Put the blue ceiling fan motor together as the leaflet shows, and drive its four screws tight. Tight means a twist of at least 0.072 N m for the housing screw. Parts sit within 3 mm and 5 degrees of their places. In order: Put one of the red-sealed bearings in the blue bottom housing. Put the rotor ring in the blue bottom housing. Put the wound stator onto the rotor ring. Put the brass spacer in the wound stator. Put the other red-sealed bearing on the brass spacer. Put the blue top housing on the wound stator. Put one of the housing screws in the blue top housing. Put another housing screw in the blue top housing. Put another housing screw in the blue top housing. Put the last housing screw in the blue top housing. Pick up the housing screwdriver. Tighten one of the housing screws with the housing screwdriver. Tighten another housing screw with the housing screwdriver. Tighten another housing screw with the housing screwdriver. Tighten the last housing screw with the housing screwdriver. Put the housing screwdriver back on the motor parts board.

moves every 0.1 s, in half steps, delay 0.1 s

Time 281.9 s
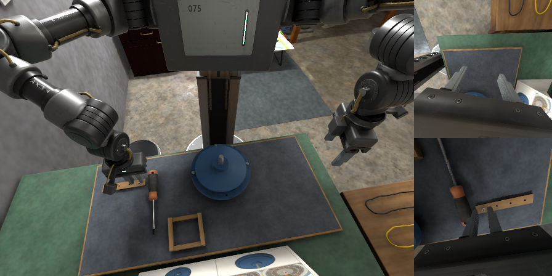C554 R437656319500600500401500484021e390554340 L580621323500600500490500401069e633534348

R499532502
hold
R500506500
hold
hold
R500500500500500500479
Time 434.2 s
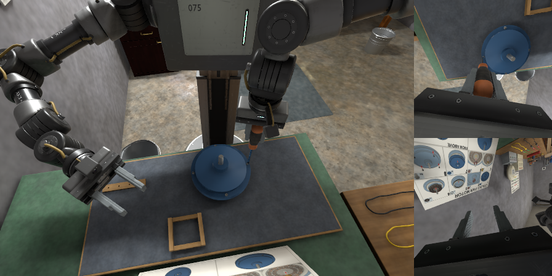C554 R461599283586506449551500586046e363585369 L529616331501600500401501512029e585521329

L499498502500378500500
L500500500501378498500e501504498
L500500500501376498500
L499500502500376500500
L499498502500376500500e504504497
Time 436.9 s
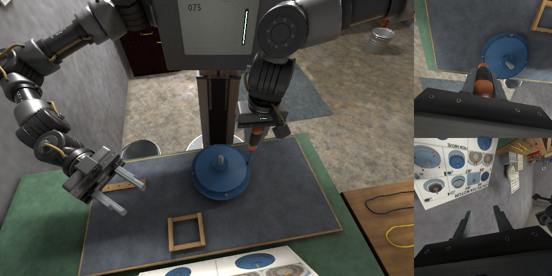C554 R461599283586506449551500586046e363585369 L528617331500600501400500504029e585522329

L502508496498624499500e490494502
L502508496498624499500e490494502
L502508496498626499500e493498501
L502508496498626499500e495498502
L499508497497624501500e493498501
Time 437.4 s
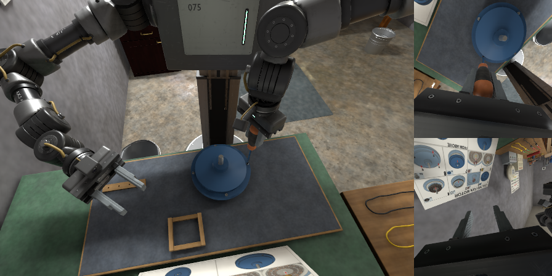C554 R461599283586506449551500586046e363585369 L528617331500600500452500588029e584521329

L499508497497624501500e496498500
L499508497497626501500e496498500
L499508497497626501500e498500499
L499510497497624501500
L499510497499624502500
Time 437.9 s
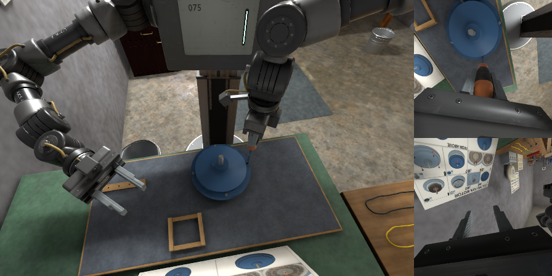C554 R461599283586506449551500586046e363585369 L528617331500600500550500587029e583519330

L499510497499624502500e500500500
L499510497499624502500e499498502
L498504499499600502500e501496503
L498494499499556502500
L498490499499508502500
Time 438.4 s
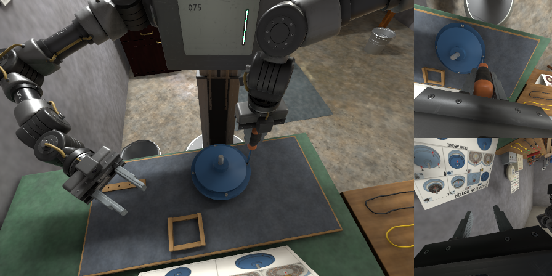C554 R461599283586506449551500586046e363585369 L528617331500600500600500507029e583518331

L498490499499470502500
L500494500499436502500
L502498501500406500500e503500499
L503500499500386500500
L501500498500378500500
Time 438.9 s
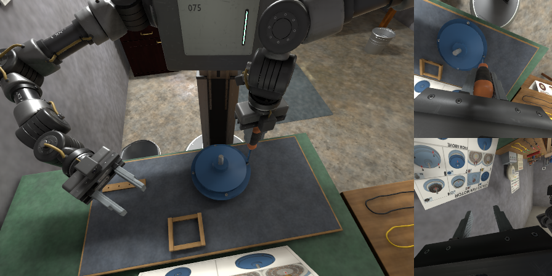C554 R461599283586506449551500586046e363585369 L528616331499600500593501536029e584518331

L500500500500376500500e499504497
L500500500500378500500
L502500501500378500500
L502500501500378500500e501502498
L502500501500376500500
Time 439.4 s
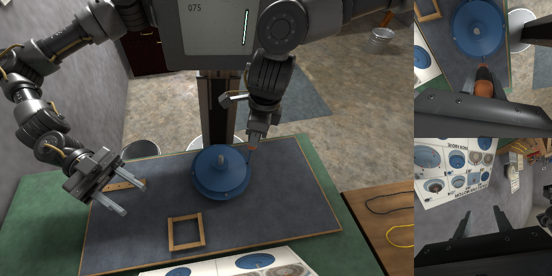C554 R461599283586506449551500586046e363585369 L528616331500600499519501598029e584519330

L502500501500376500500
L500500500500378500500
L502498501500378500500e500502500
L502498501500376500500
L501498503500376500500
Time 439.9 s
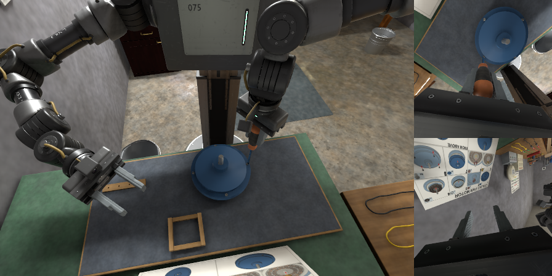C554 R461599283586506449551500586046e363585369 L529616331501600500426501567029e584520330

L501500503500378500500
L499500502500378500500e498504499
L500500500500378500500
L500500500501378498500
L501500503500376500500e501504498
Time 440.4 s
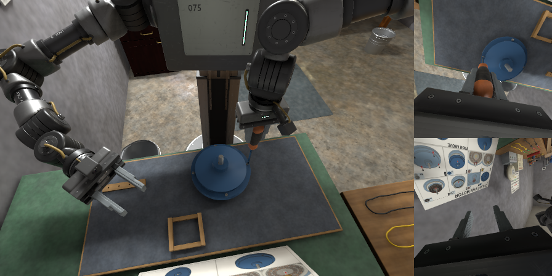C554 R461599283586506449551500586046e363585369 L529616331500600500404500472029e585521329

L501500503500376500500
L499498502500378500500
L499500502500376500500
L498500499500402500500
L500500500500444500500
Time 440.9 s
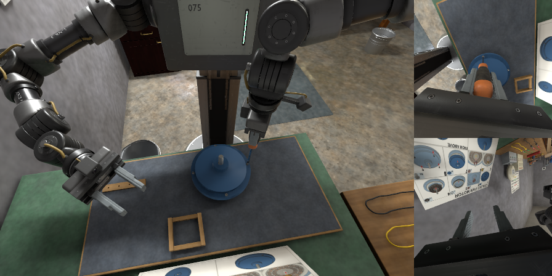C554 R461599283586506449551500586046e363585369 L528616331500600501474501403029e585523328

Le501494503
hold
hold
L500502500
L500506500
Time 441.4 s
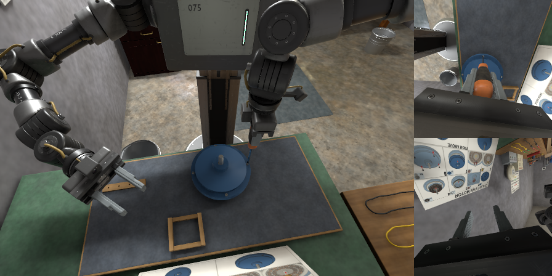C554 R461599283586506449551500586046e363585369 L528616331500600501498501400029e585523328

L500510500
L500512500500504500500
L502510501500524500500
L502508501500548500500
L502508501500582500500
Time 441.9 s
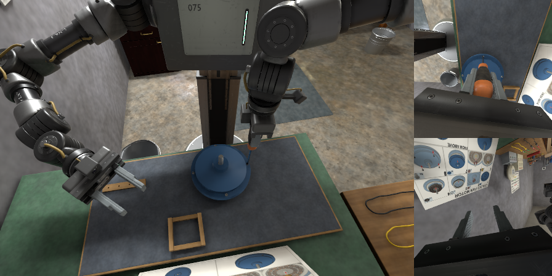C554 R461599283586506449551500586046e363585369 L528617331500600500493500400029e585524328

L503508499503606499500e496498500
L503508499501620498500e493496501
L503508499501624498500e493496501
L503508499500624500500e493498501
L504508497500624500500
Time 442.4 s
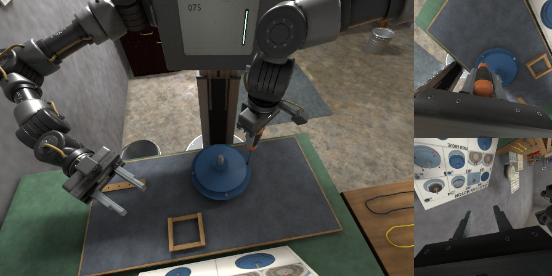C554 R461599283586506449551500586046e363585369 L528617331500600500422500438029e585523328

L504508497500626500500
L504508497498626499500
L501508498498624499500e490496502
L502508496498624499500e490494502
L502508496498624499500e490494502
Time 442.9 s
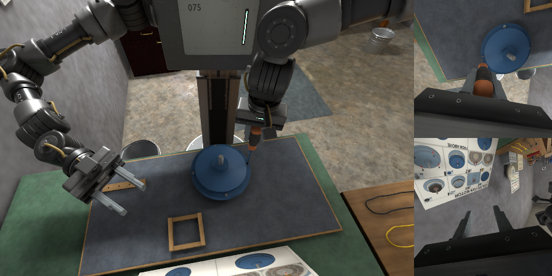C554 R461599283586506449551500586046e363585369 L528617331500600501406500535029e585522329

L502508496498624499500e493498501
L502508496498624499500e495498502
L500508496497624501500e495498502
L499508497497624501500
L499508497497624501500
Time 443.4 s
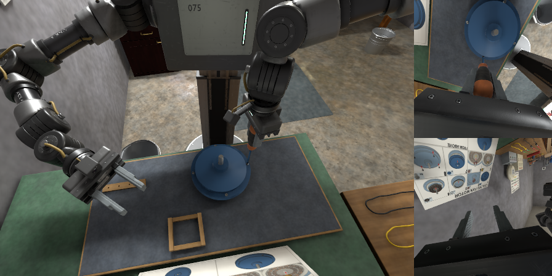C554 R461599283586506449551500586046e363585369 L528617331500600500481500598029e584520330

L499508497497624501500
L499508497499626502500e500500500
L499508497499626502500e499498502
L498508499499626502500e497498501
L498508499499624502500
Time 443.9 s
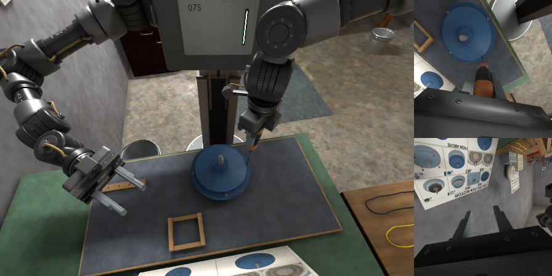C554 R461599283586506449551500586046e363585369 L528617331500600500574500568029e583519330

L498508499499616502500
L498500499499580502500
L500490500499532502500
L498488499501486503500
L498492499499452502500e504492504
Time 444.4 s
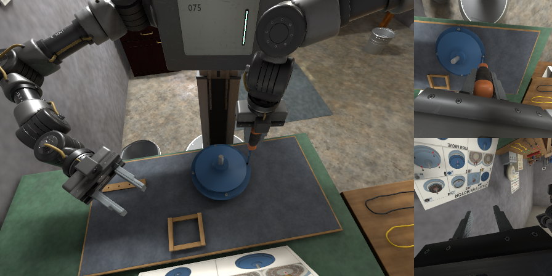C554 R461599283586506449551500586046e363585369 L528617331500600500600500499029e583519330

L500498500500420500500e499496502
L503500499500396500500
L501498498500382500500
L501500498500378500500
L500500500500376500500e498502499
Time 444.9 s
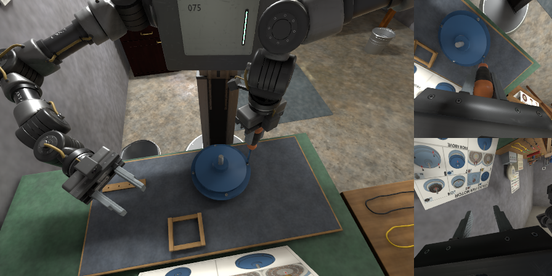C554 R461599283586506449551500586046e363585369 L528616331499600500579501562029e584518331

L502500501500376500500
L502500501500376500500
L502500501500378500500e499502497
L502500501500378500500
L502500501500378500500
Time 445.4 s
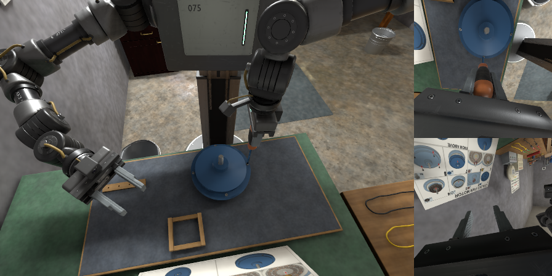C554 R461599283586506449551500586046e363585369 L528616331500600499488501599029e584520330

L502500501500378500500
L502498501500378500500e500504500
L502498501500376500500
L499498502500376500500
L499500502500376500500e499504497
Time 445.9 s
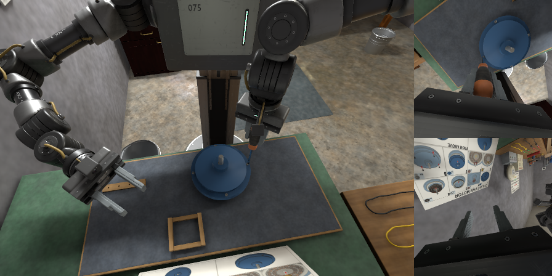C554 R461599283586506449551500586046e363585369 L529616331500600500409500542029e585521330

L499500502501376498500
L502500501501378498500
L501500503500378500500
L501500503500376500500e503504499
L499500502500378500500
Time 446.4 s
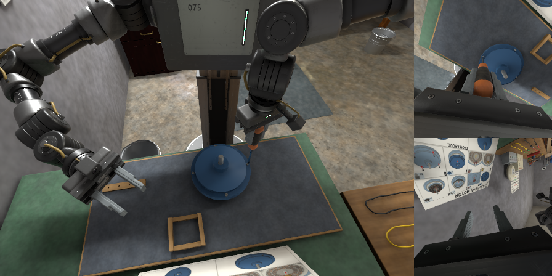C554 R461599283586506449551500586046e363585369 L529616331501600501417501444029e585522329

L498498499500376500500
L497498501500384500500
L500500500500422500500
Le499498502
hold
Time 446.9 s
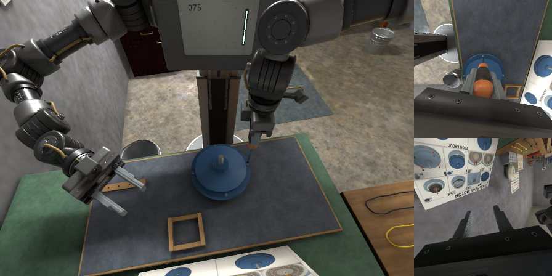C554 R461599283586506449551500586046e363585369 L528616331500600501495501400029e586524328

L499498502500500500500
hold
hold
L500502500
L501506498
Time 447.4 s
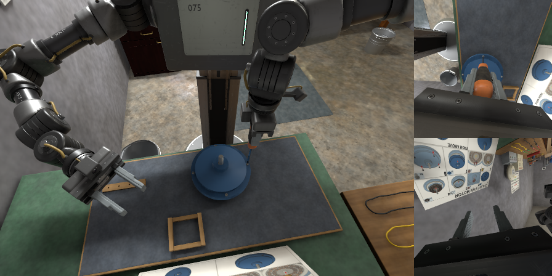C554 R461599283586506449551500586046e363585369 L528616331500600501498501400029e585523328

L500512500
L500512500500504500500
L502510501500524500500
L502508501500548500500
L502508501500580500500
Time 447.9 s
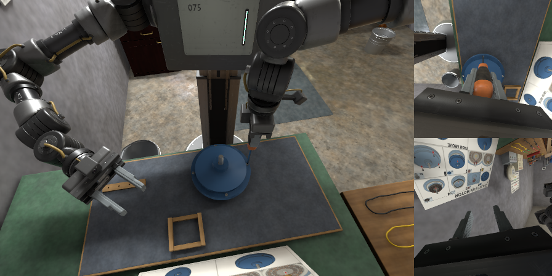C554 R461599283586506449551500586046e363585369 L528617331500600500489500401029e585524328

L503508499501606498500e496498500
L503508499501620498500e495494502
L503508499501624498500e495494502
L503508499500624500500e493496501
L504508497500624500500
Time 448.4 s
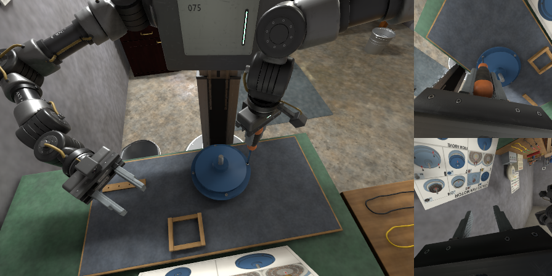C554 R461599283586506449551500586046e363585369 L528618331500600500416501446029e585523328

L504508497500626500500
L502508496498624499500
L502508496498624499500e490496502
L502508496498624499500e490494502
L502508496498624499500e492494503
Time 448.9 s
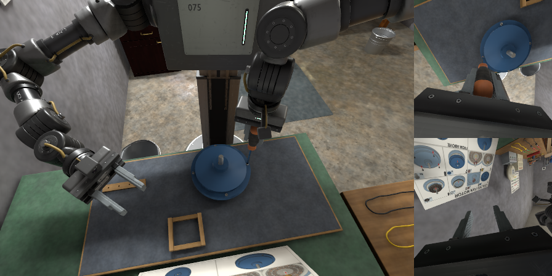C554 R461599283586506449551500586046e363585369 L528618331500600501410500544029e584522329

L502508496498624499500e493498501
L500508496497624501500e495498502
L500508496497624501500
L499508497497626501500
L499508497497624501500
